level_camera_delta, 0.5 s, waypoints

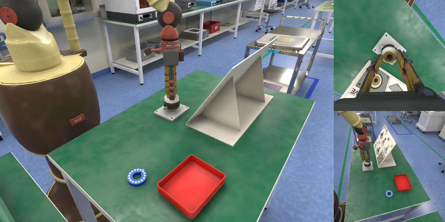R 6 391 736, 0 100 0, -5 0 100, 47. Camera 486, -2 55 84, 100 3 0

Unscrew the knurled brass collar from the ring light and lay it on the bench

R500501500500629500500
